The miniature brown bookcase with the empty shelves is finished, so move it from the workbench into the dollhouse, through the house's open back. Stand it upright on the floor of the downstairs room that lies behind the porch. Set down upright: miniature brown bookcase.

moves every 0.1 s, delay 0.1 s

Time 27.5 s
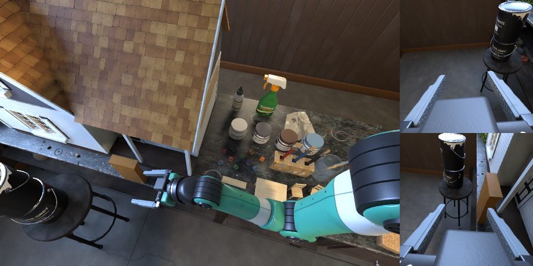C558 R457654300419554522526500597080e564634271 L407654209419554521526500597080e516630181

hold
R500500500500500501500
R500500500501500503500
R499501500502500507500
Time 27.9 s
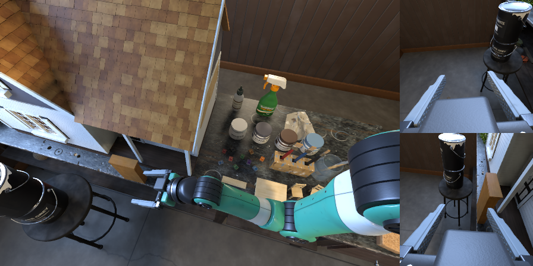C558 R457654300418554522526500597080e565634271 L407654209419554521526500597080e516630181

R499502500503500512500
R499503500504500515500
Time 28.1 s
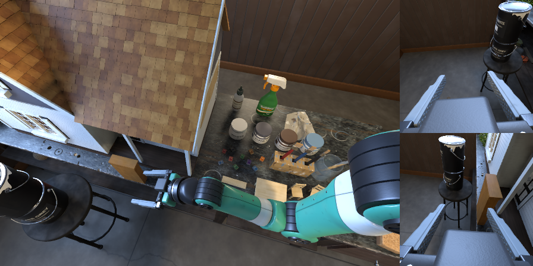C558 R457654300417550522526500597080e566634271 L407654209419554521526500597080e516630181

R499502500504500517500
R499502500505500518500
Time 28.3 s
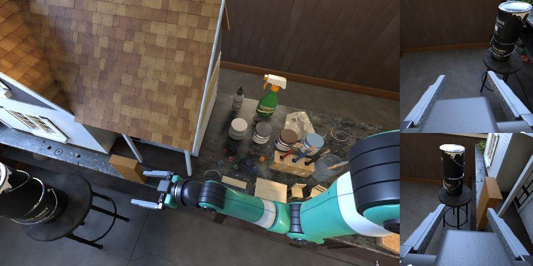C558 R456654300412542523526500597080e569634270 L407654209419554521526500597080e516630181

R500502500505500519500
R501502502505500519500
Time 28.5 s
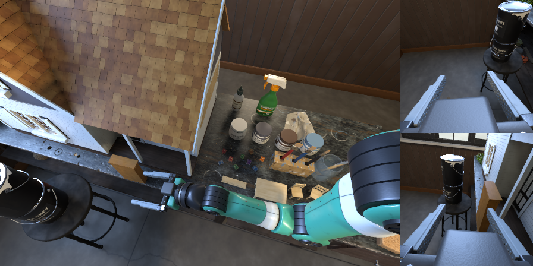C558 R456655300408531524526500597080e572633269 L407654209419554521526500597080e516630181

R501502501504500519500
R502505506504503516500
